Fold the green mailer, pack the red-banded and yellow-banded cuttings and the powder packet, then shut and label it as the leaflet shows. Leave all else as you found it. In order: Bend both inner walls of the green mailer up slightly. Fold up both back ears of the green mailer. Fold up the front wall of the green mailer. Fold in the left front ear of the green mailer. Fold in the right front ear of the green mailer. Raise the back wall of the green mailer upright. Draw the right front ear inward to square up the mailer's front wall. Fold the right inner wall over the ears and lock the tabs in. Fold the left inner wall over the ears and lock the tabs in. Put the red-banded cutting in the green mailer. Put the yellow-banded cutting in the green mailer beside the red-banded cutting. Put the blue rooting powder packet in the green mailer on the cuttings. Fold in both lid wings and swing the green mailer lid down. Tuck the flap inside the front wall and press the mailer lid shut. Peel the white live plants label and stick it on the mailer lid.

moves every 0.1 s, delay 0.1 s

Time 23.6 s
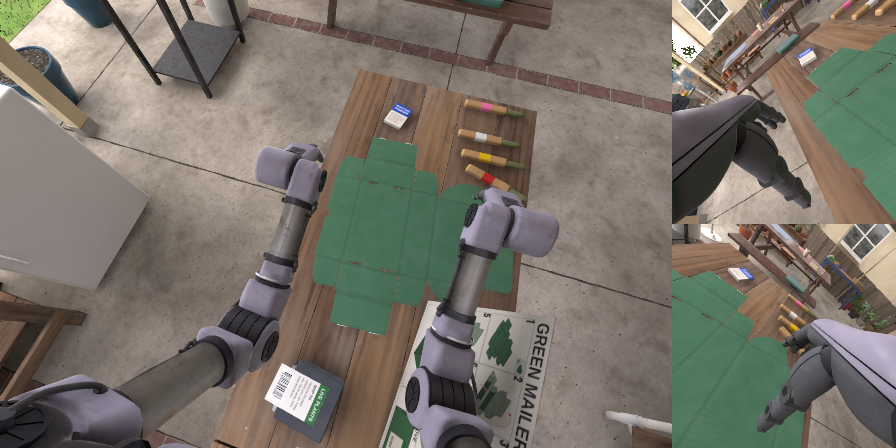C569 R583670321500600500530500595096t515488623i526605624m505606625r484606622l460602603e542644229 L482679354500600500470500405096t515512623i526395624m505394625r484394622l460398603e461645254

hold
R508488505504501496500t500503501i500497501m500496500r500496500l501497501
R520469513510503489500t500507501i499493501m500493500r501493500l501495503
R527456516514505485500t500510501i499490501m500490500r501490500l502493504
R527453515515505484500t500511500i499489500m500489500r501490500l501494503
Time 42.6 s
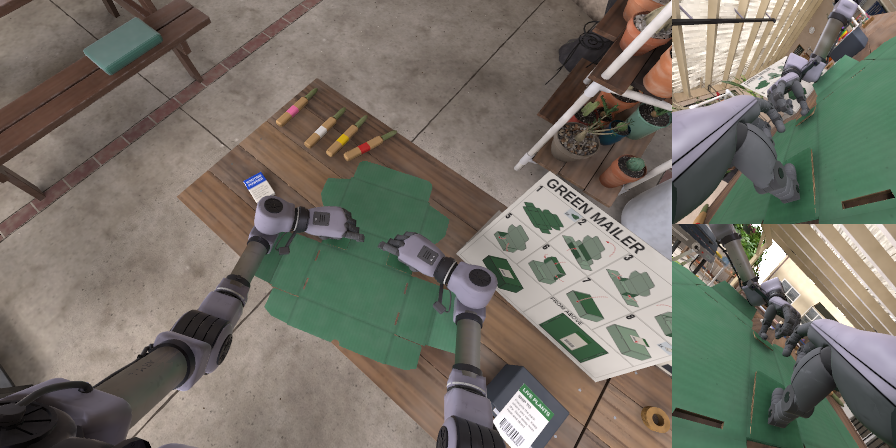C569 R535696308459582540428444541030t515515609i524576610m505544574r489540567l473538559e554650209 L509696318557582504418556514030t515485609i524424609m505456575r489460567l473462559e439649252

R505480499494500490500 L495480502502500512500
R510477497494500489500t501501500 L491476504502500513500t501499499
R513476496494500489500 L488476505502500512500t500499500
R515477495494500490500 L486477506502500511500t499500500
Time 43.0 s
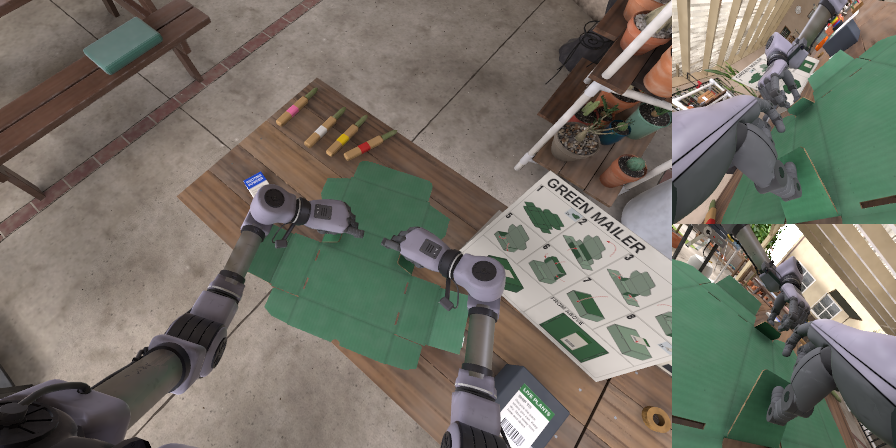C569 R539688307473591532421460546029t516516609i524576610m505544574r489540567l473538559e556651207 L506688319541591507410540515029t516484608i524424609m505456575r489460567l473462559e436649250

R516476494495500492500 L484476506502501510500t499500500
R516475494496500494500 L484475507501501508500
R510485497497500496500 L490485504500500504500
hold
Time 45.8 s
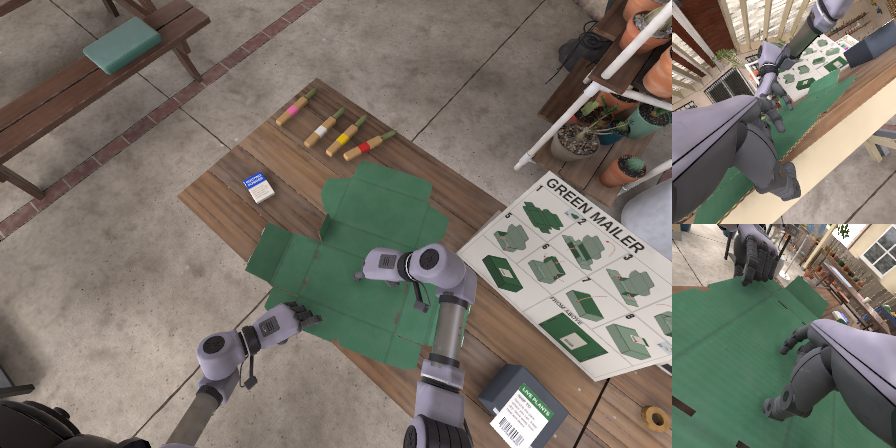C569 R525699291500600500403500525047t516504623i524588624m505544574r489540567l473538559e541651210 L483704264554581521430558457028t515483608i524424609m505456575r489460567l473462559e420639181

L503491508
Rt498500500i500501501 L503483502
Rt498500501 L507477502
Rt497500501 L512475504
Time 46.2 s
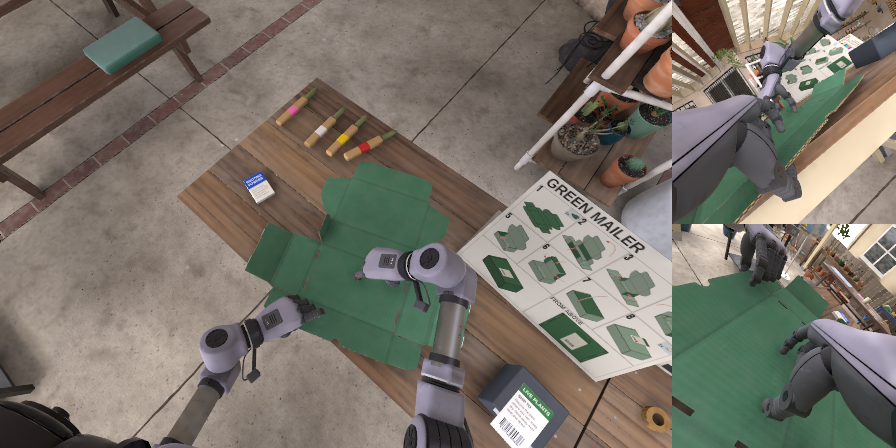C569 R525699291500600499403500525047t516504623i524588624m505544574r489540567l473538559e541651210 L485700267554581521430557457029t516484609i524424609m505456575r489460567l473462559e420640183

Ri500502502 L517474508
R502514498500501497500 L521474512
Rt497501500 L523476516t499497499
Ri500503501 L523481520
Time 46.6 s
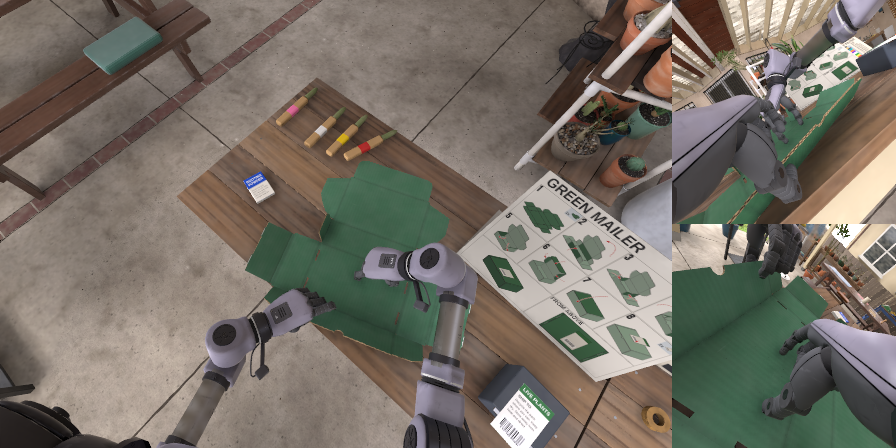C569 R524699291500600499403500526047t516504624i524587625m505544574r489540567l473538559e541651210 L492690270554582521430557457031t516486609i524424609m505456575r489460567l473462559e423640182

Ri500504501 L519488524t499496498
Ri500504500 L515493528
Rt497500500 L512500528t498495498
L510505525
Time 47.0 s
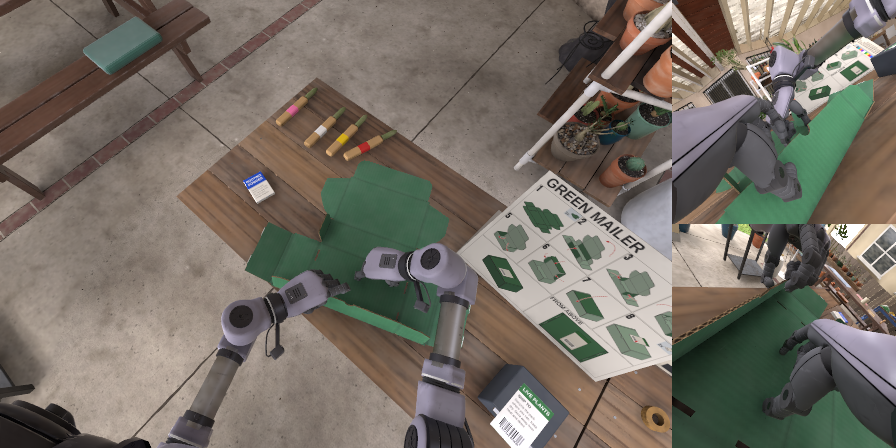C569 R525699291499600499403500526046t516505624i524588626m505544574r489540567l473538559e541651210 L499686280554581521430557457029t517484608i524424609m505456575r489460567l473462559e428644189

Rt496500500i500504500 L507508521
L505508516
L503507510
Rt496499499 L502505507t497498500
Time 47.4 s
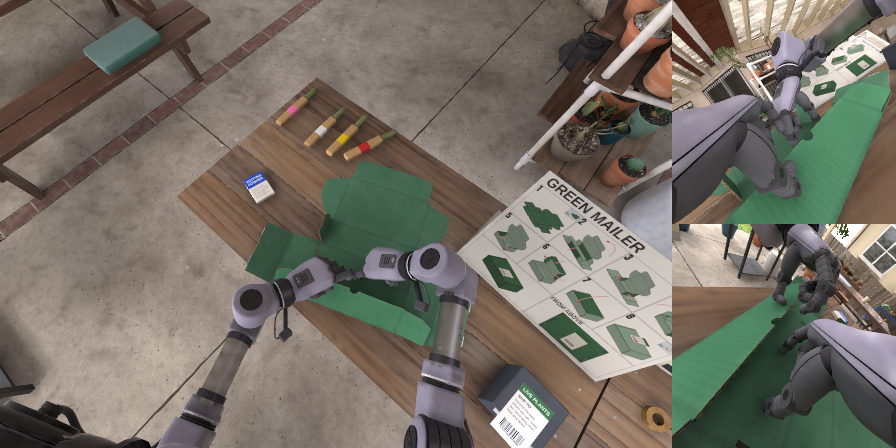C569 R525699291500600499403500526047t516504624i524588625m505544574r489540567l473538559e541651210 L502689287554582520430557457027t517483607i524424609m505456575r489460567l473462559e431648197

L499498497
Ri500505500 L496491486t495499501
Rt497500500 L491490475t495500501
L486493469
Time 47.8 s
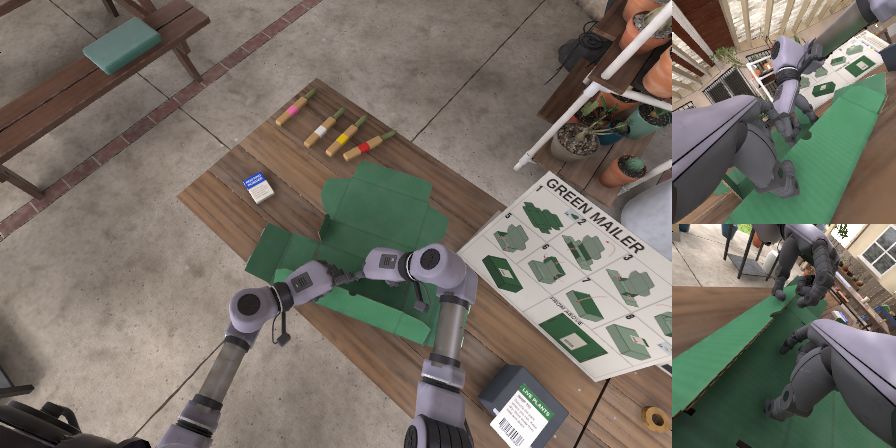C569 R525699290500600499403500526047t515504623i524589625m505544574r489540567l473538559e541651210 L501687284554582521430557457026t514481607i524424609m505456575r489460567l473462559e430647195

L482501469t499502501
L479507473
R500514499t497499500 L486506485t501502500
L495502495t502501500
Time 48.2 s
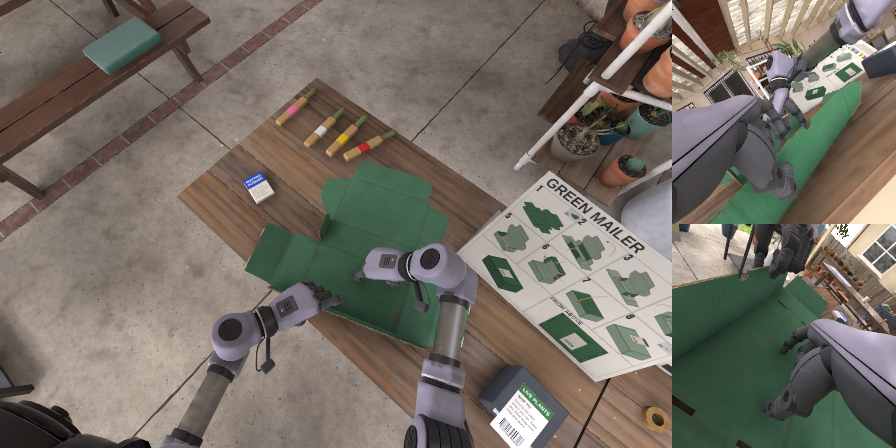C569 R525699291500600499403500526047t515504623i524589625m505544574r489540567l473538559e541651210 L493688271554581521430557457027t513482608i524424609m505456575r489460567l473462559e425641183

Lt502501500
Ri500505501
L499500500
L496501501t501500500
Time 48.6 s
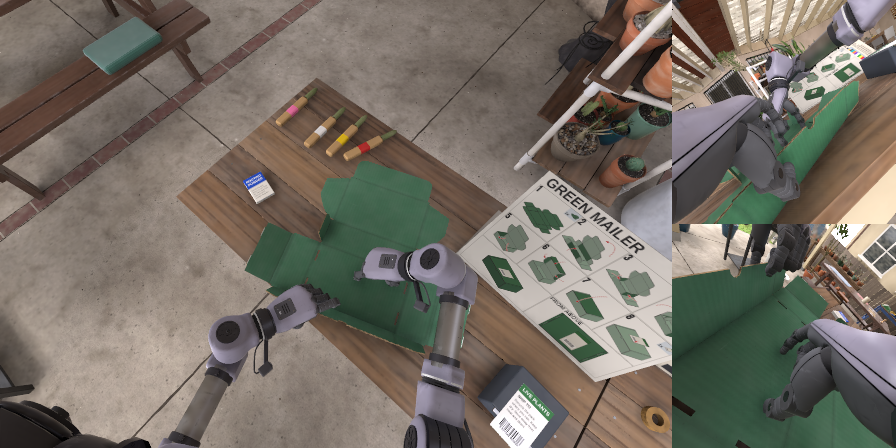C569 R525699291500600499403500526047t514504623i524588625m505544574r489540567l473538559e541651210 L493688271554581521430557457028t515483608i524424609m505456575r489460567l473462559e424640182

Rt498499501 L482502506
L468504512
L460506514
L460506514
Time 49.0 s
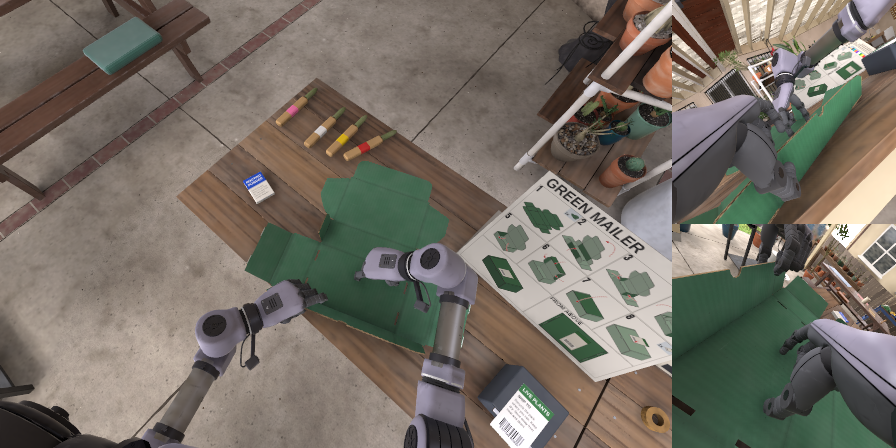C569 R525699291500600499403500526047t514504624i524588625m505544574r489540567l473538559e541651210 L484689275554581521430558457028t516483608i524424609m505456575r489460567l473462559e417641186

L461506514
L464505516500501501500
Rt498499499 L481499519501506502500
Ri500506499 L500494522502512503500
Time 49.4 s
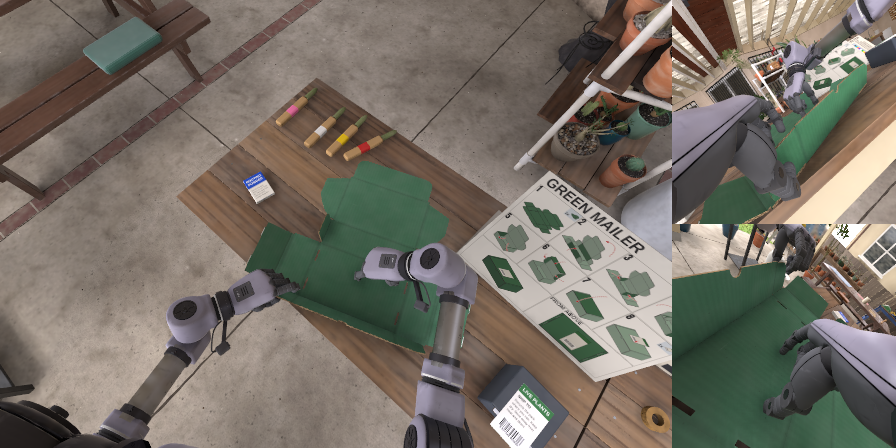C569 R525699291500600499403500526047t514504624i524588625m505544574r489540567l473538559e541651210 L469691281554582520429557459028t516483608i524424609m505456575r489460567l473462559e401638194

L511494519502512505500
L512497514502510506500
Rt499499500i501506500 L513498511502509506500
Rt499499500 L514498510502509505500t499499500
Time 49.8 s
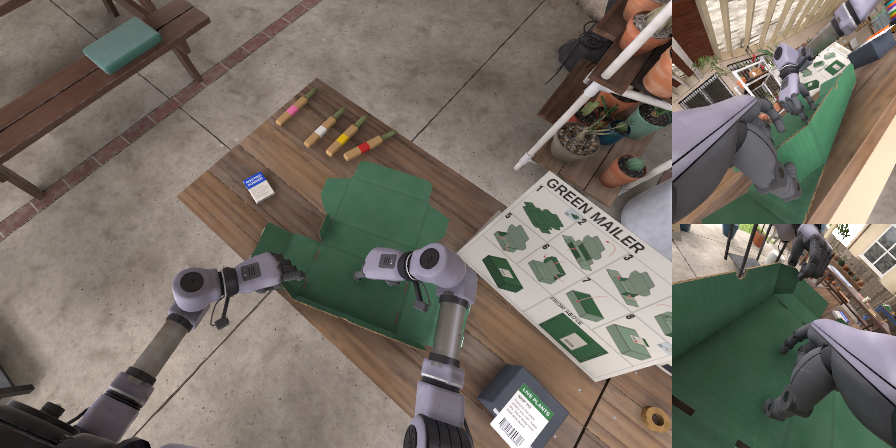C569 R525699291500600499403500526047t514504623i524589624m505544574r489540567l473538559e541651210 L473689288551585513419553473029t516484608i524424609m505456575r489460567l473462559e400642207

L515498506501510503500
L516499502500512501500
Ri501506501 L516499500499512500500t499499500
L515499499499512500500
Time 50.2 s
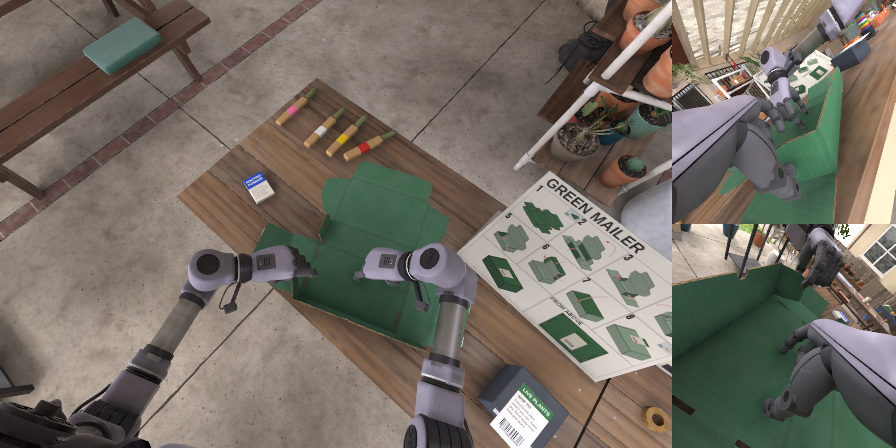C569 R525699291500600499403500525047t515504623i524589624m505544574r489540567l473538559e541651210 L480689290550587507414550487029t515484608i524424609m505456575r489460567l473462559e405646215

L515500496498513500500
L514501493497513500500
Rt499500500 L513501491497513500500
L513502490497514500500
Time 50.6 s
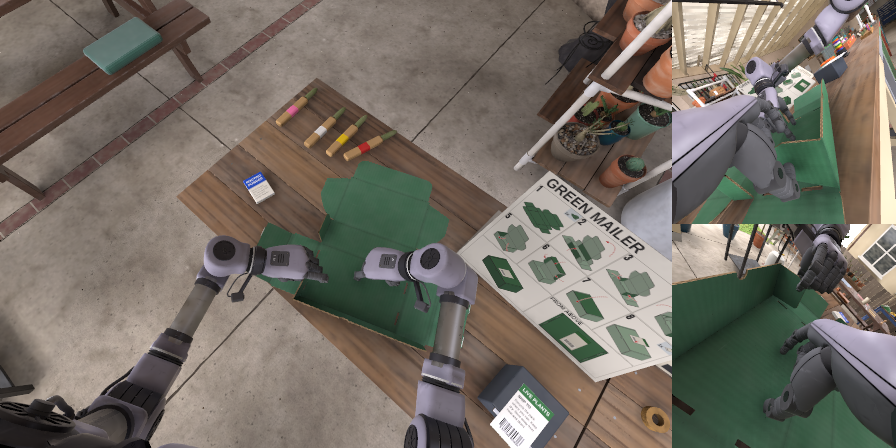C569 R525699291500600499403500525047t515504623i524588625m505544574r489540567l473538559e541651210 L487689288550587494413550502029t515484608i524424609m505456575r489460567l473462559e413649222

L511503489496513500500t501499500
Rt500501501 L510505488496512501500
L509506488496511501500
L509507487495512501500
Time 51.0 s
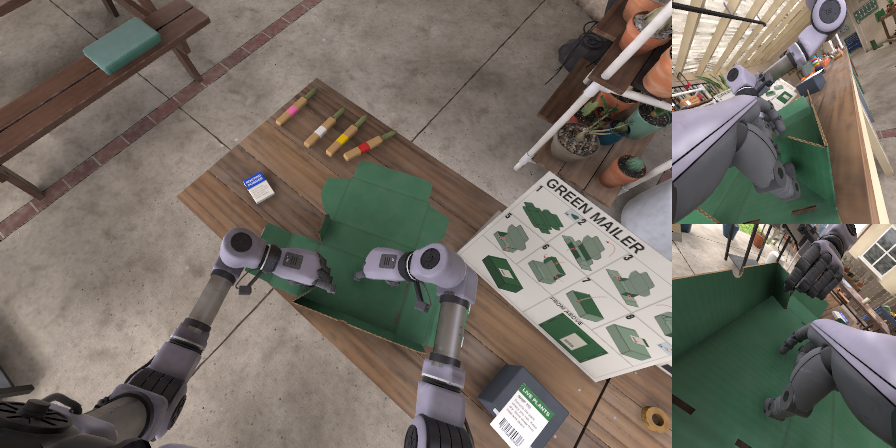C569 R525699291500600499403500525047t515504624i524589625m505544574r489540567l473538559e541651210 L492690283547586481415550516029t515484608i524424609m505456575r489460567l473462559e420651227

Rt500501500 L508512482495512501500
L507516477495512502500
L503513481496509502500
L499505493498506501500t501500500
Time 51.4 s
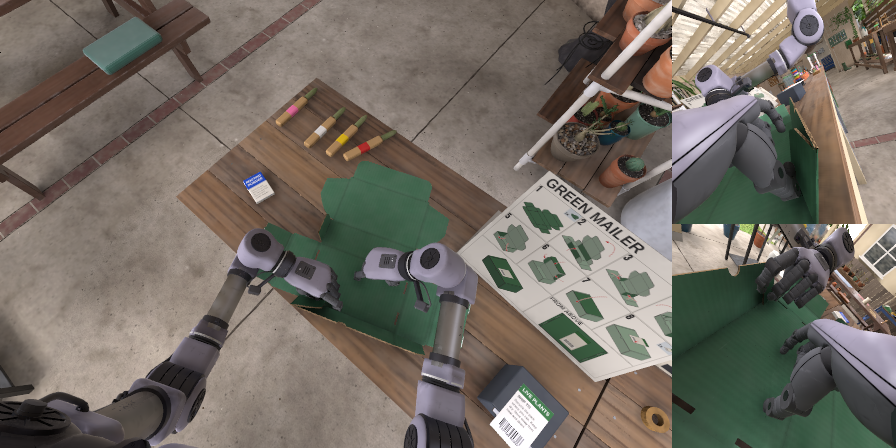C569 R525699291500600499403500525047t515505624i524589625m505544574r489540567l473538559e541651210 L495696274541585467418550528028t515483608i524424609m505456575r489460567l473462559e428652229

L494495510501500500500
L490487525505493498500
Rt500501501 L482484529508488497500t501501500
L476486523509486498500
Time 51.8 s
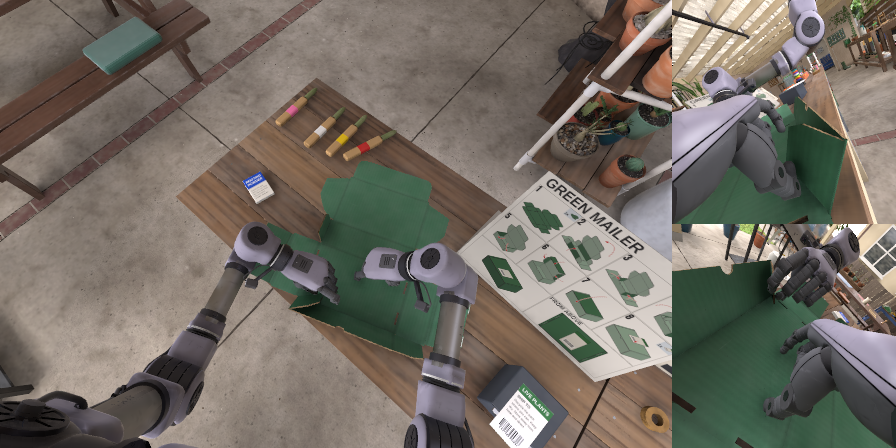C569 R525699291500600499403500525047t515505624i524589625m505544574r489540567l473538559e541651210 L493692281543586472418550527028t516483608i524424609m505456575r489460567l473462559e427652232

L470487511509486500500t500501500
Rt500502500 L468484502508487502500
Rt500501500 L472475491505490505500t499500500
L482469484503494507500
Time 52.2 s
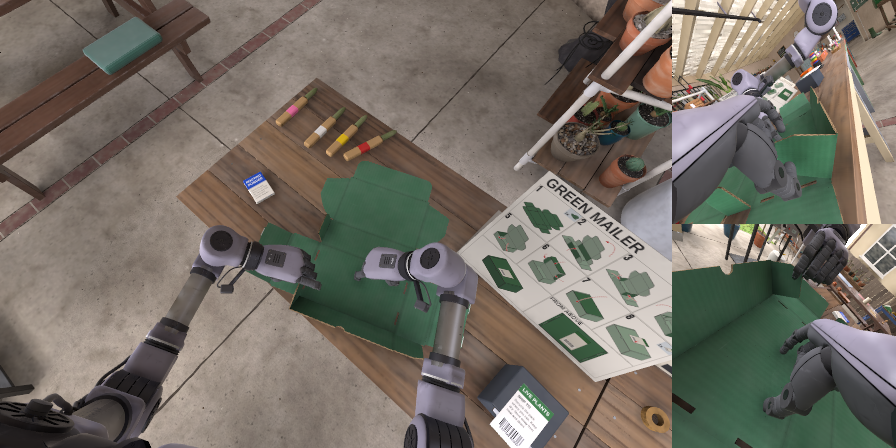C569 R525699291500600499403500525046t515505624i524589625m505544574r489540567l473538559e541651210 L481685285545589491413546516029t516484608i524424609m505456575r489460567l473462559e411649226

Ri501505500 L491479488
hold
L499500499499500500500
hold
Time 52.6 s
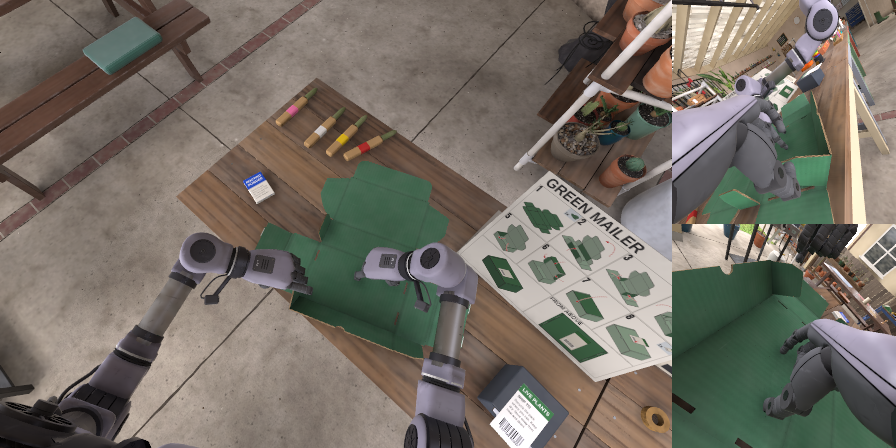C569 R525699291500600499403500525047t515505624i524589625m505544574r489540567l473538559e541651210 L477678281541591494410541513028t515483608i524424609m505456575r489460567l473462559e400645221

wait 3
Ri500504501 L498501500
Rt500501500 L497501500
hold
hold
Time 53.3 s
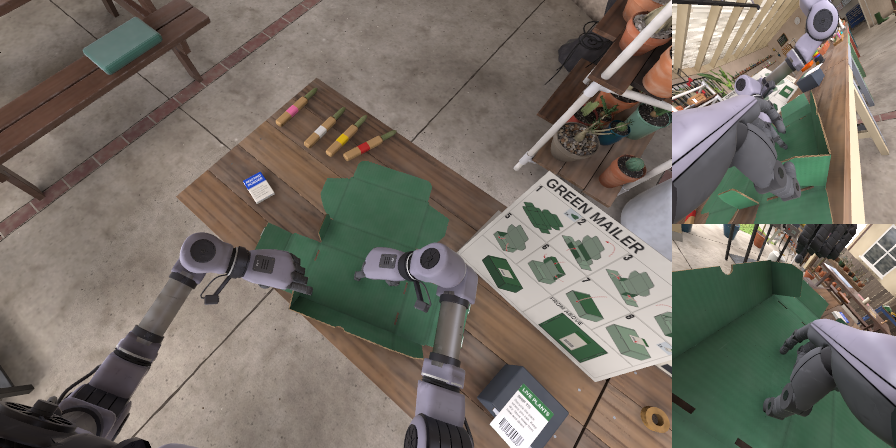C569 R525699291500600499403500525047t515505624i524589625m505544574r489540567l473538559e541651210 L477678281541591494410541513028t515483608i524424609m505456575r489460567l473462559e400645221

hold
R500505498 L513500507502504507500t500503503i500497503
R499495498i500504499 L528500515503507514500t500506506i500494508
R500486499t500499500 L536498519504508516500t500510511i501494510
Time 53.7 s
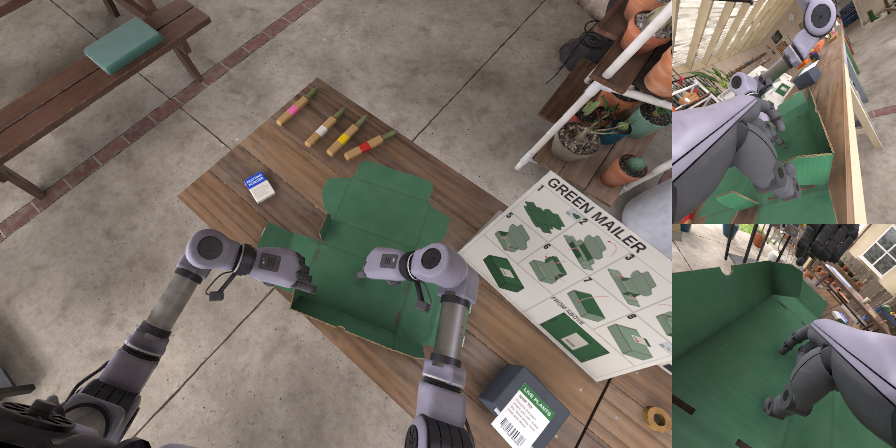C569 R525698290500600499403501526047t515506624i524590626m505544574r489540567l473538559e542651210 L480679283534594494408534518031t515485610i524422611m505456575r489460567l473462559e404646223

R500478500t500500498i500501500 L534500518503508516500t500510513i500494512
R500475500t500503493i500495498 L533508519504509515500
R501475501t500507489i499491493 L534516519505510513500i500495505
R500475500t500509486i499488488 L534520517505511512500t500500501
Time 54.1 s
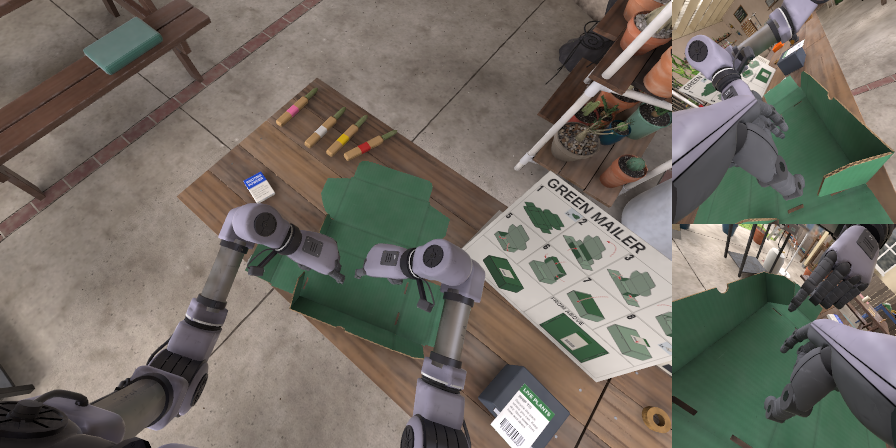C569 R525689290503600500404503526044t515508620i524589624m505544574r489540567l473538559e540651210 L494681292511599497406512531046t515496623i524414624m505456575r489460567l473462559e429652235

R501476497500502501500t500504493i499490486 L532521516504511512500
R507481482503509507500t500504495i500497493 L519519510503507507500
R510484462507515513500t500501500i500505498 L509519506
R513491451508518514500t500503498i500504499 L503518499
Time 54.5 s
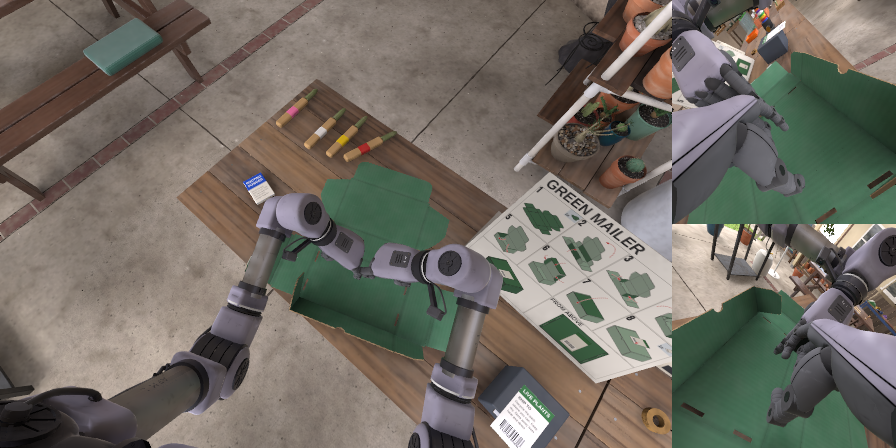C569 R527680286496600503407495536030t515515610i523576611m505544574r489540567l473538559e542652207 L504689298499600502410499544046t515495624i524412625m505456575r489460567l473462559e447651242

R515491454508520515500t500501499 L499517499
R516490456509520515500 L499515501500499501500
R515493454509520515500 L499516499
R511508455509523514500 L500514499
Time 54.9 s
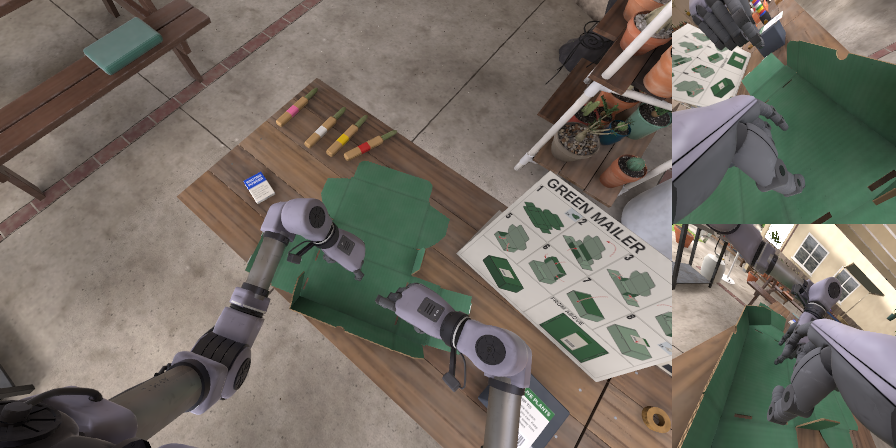C569 R533675267478596519424471559028t515517608i524576610m505544574r489540567l473538559e557650173 L505696297498600501410498543047t515495624i524411625m505456575r489460567l473462559e448651242

R507524458509525513500 L499512499
R505532460509526512500 L498511500
R507535463509526511500 L498514500
R513535484507522508500 L498514500
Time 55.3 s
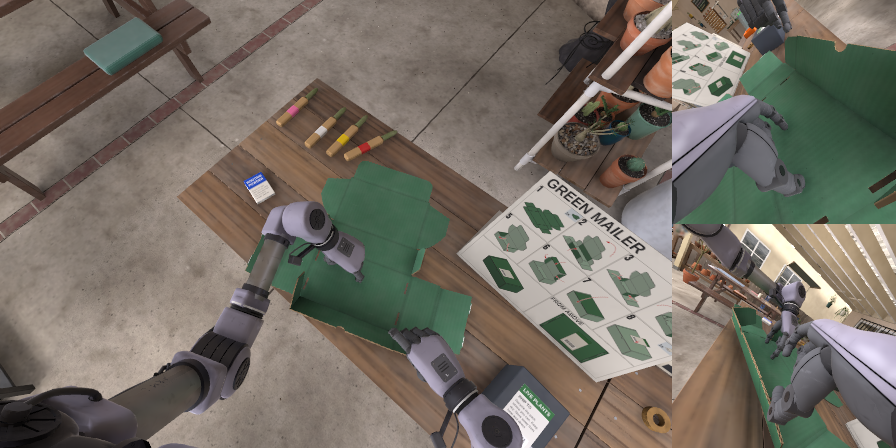C569 R536684250471587541457450575028t515517608i524576610m505544574r489540567l473538559e554636141 L505699297500600500410500543047t515496624i524411625m505456575r489460567l473462559e447651242

R518529512505514505500 L498514500
R517510528502501501500
R512493530500491497500 Lt499501500
R507491526499488495500 Li500502501
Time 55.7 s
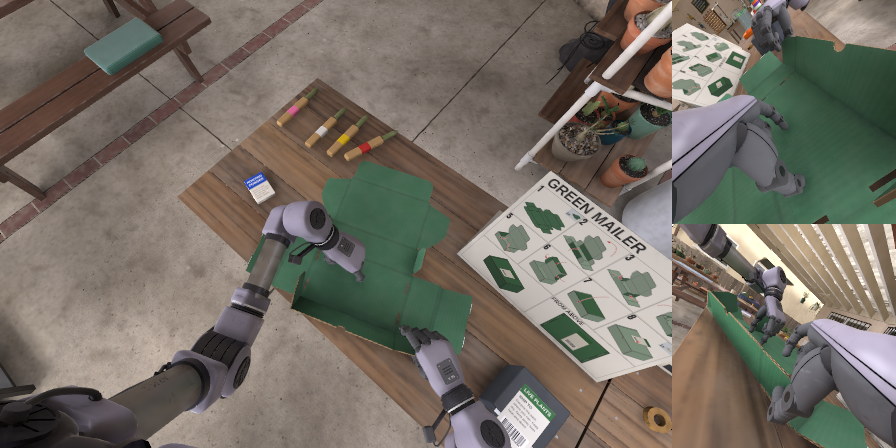C569 R542691256471582549469443576029t516516608i524576610m505544574r489540567l473538559e545638143 L505699297499600499410500544047t516496623i524410624m505456575r489460567l473462559e448651243

R501495520498490495500
R498497517497491494500
R496498517498491494500
R493498514499490497500
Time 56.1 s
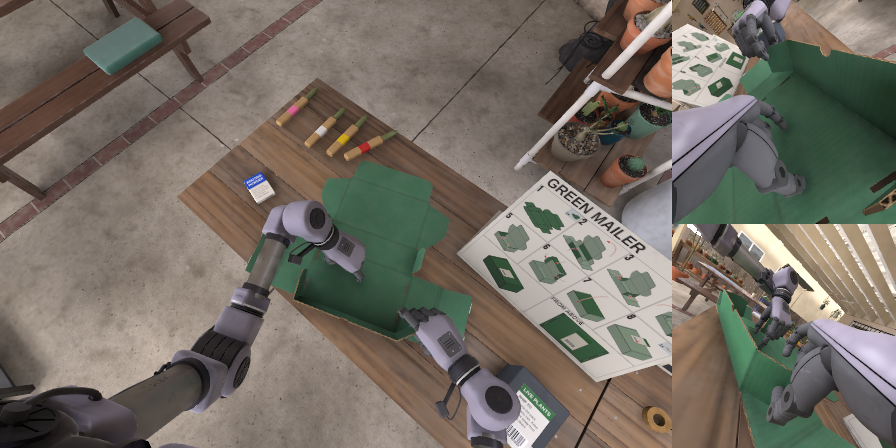C569 R542689264471586542453449572029t516516608i524576610m505544574r489540567l473538559e554643153 L505699297500600499410500544047t516496623i524411625m505456575r489460567l473462559e447651243

R490499512499488500500t499501500 Lt498500501
R489499511499488501500
R488499510499488501500
R486500507499487502500
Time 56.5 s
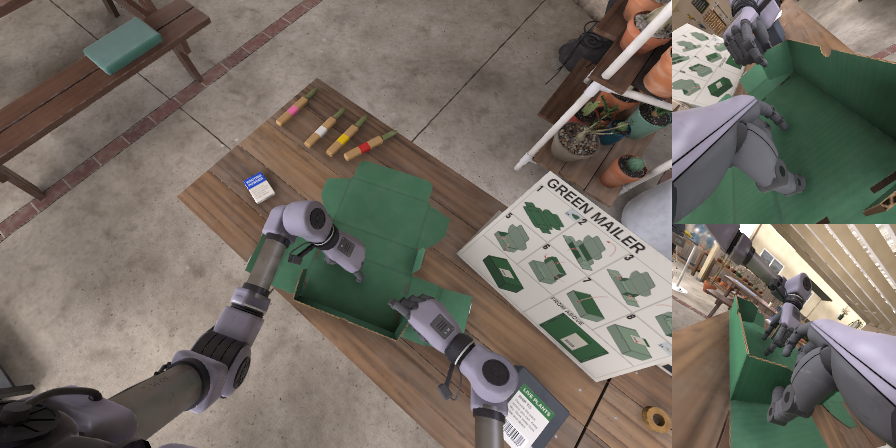C569 R537689270465587536440450563029t515516608i524576610m505544574r489540567l473538559e555647163 L505699297499600499410500544047t516496624i524411625m505456575r489460567l473462559e447651243

R485501504498487502500
R484501502497487502500
R483501501497487502500t501502500m500499500
R483503500497488502500
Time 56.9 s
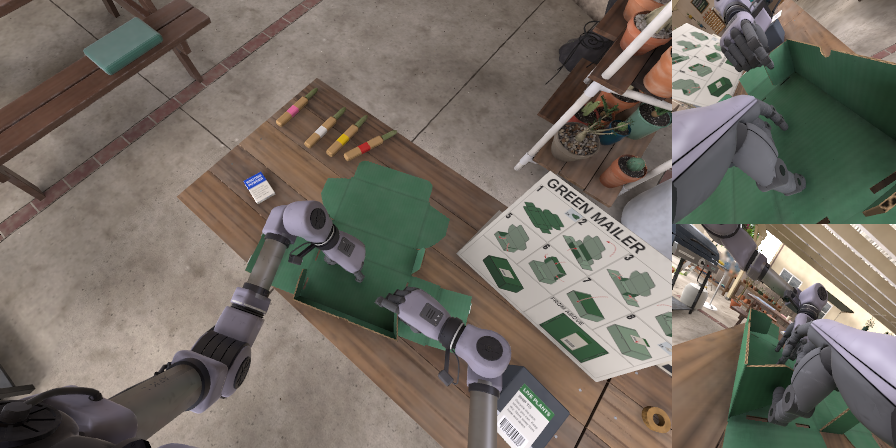C569 R530689271457587525430450552029t514516609i524576610m505544574r489540567l473538559e553650172 L505699297499600499410499544047t516496624i524411625m505456575r489460567l473462559e448651243

R484505499497488502500 Lt497500499
R485506498496488503500t501501499
R485507496496488503500 Li500501501
R482511492496488502500
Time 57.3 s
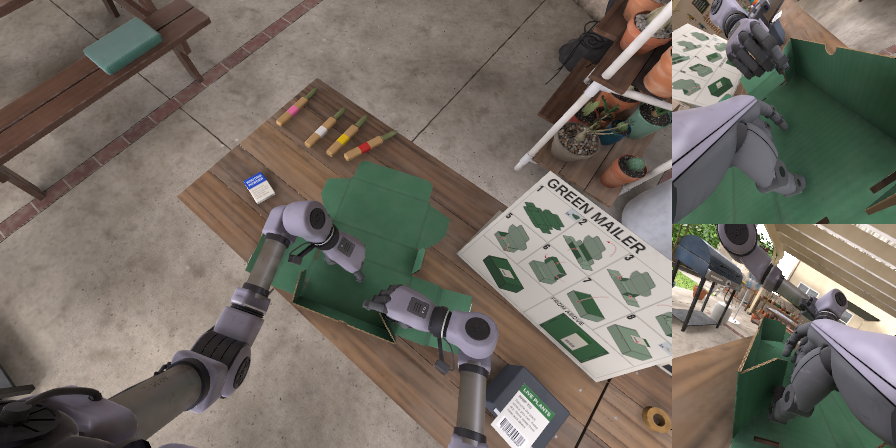C569 R523691270450586512424450541027t515517608i524576610m505543575r489540567l473538559e550652181 L505699297500600499410500544047t515496623i524411625m505456575r489460567l473462559e447651243

R479515487495488502500t501500500
R485513488496490502500
R495506494498494501500t501499501
R511495505501501499500
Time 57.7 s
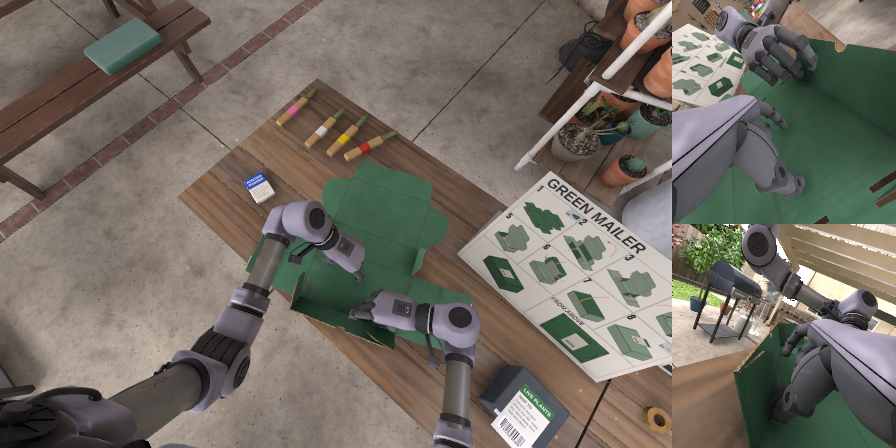C569 R516696266447585500419450531027t515518607i524576610m505543575r489540567l473538559e546653187 L505699297500600499410500543047t515496623i524411625m505456575r489460567l473462559e447651243

R524487512505507498500
R532484510508511496500t501498501 Li500502501
R532486501508514496500
R530487490507515495500t499499500 Lt497501501
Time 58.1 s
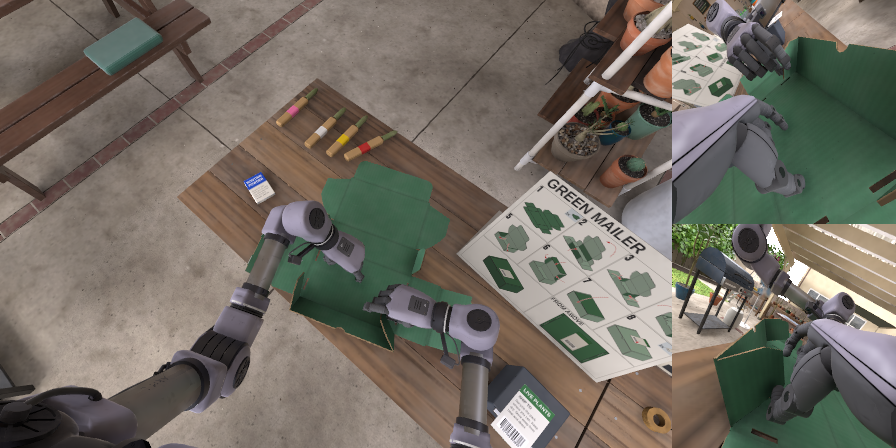C569 R526691270451586512421450536028t517516609i524576610m505543575r489540567l473538559e552652185 L505699297500600499410500543047t515496623i524411625m505456575r489460567l473462559e447651243

R526485481504513493500t499500500
R514475475500509492500
R503469476498506493500
R498478485498503496500 Lt497500500
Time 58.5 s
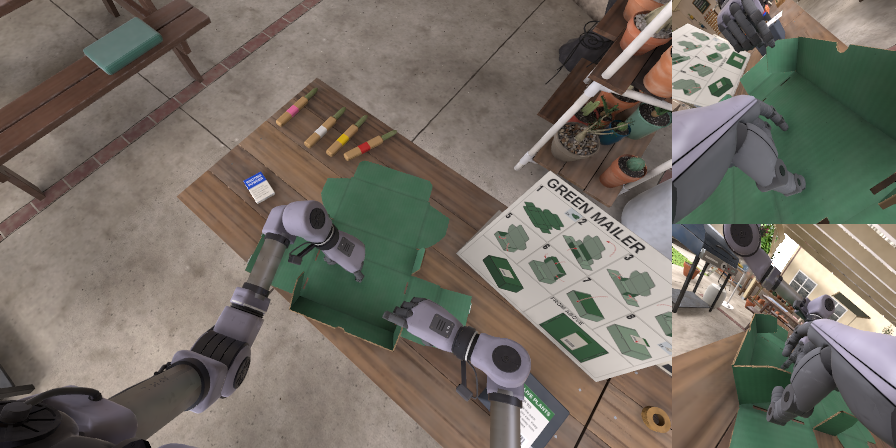C569 R535682262464590523423457547029t516516609i524576610m505543574r489540567l473538559e561648168 L505699297500600499410500543047t515496624i524412625m505456575r489460567l473462559e447651243

hold
hold
hold
Lt496501499
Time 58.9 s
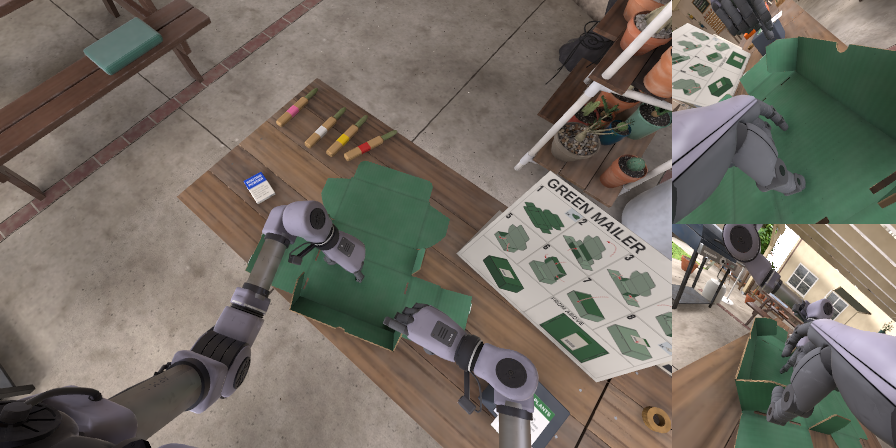C569 R535678260466591522423459549029t516516609i524576610m505543574r489540567l473538559e563646162 L505699297499600499410500543047t515496624i524411625m505456575r489460567l473462559e447651243

hold
R501500499
R502501499
Lt497500500
hold
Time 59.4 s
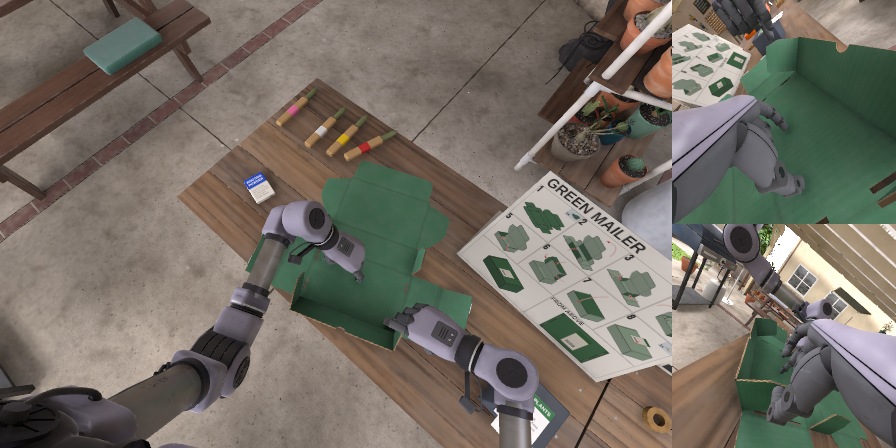C569 R535678260466591522423459549029t516516609i524576610m505543575r489540567l473538559e563646162 L505699297500600499410500543048t515496623i524411625m505456575r489460567l473462559e447651243

hold
hold
R502498503501498490500t500502500i500497500 L498497500
R502496507503495481500t500504500i500495500 L498479500t499498498i500502498
R502495509504494478500t500504500 L500456500t503495493i500505492
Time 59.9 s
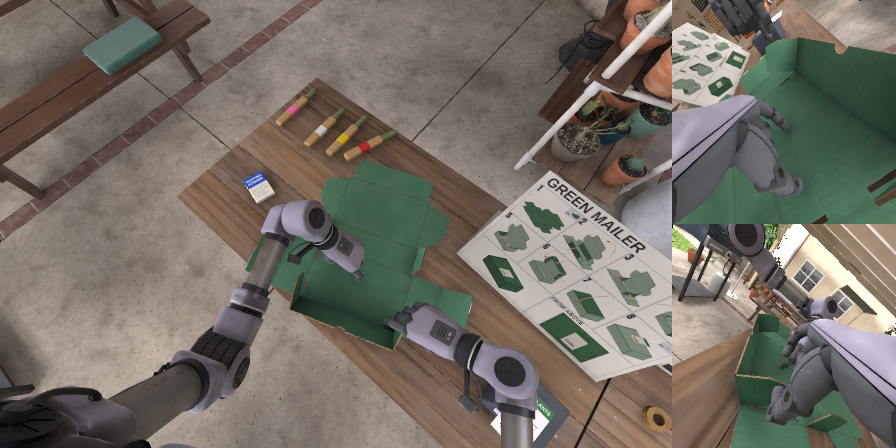C569 R536678261474594523418467547027t516517609i523575610m505543574r489540567l473538559e563646163 L505697297499600500410499543047t512496623i524412626m505456575r489460567l473462559e447651243

R503496509504493478500t500506500i500495500 L498447504t503492489i500507488
R503496509504493478500 L492464519503499499500t502490487i500509487
R503500508504495479500t500501500i500499500 L486486537504497497500t501489491i500509491
R501514505502497487500t500503499i500496499m500500499r500500498l500500499 L482497544505496497500t500489495i499510496
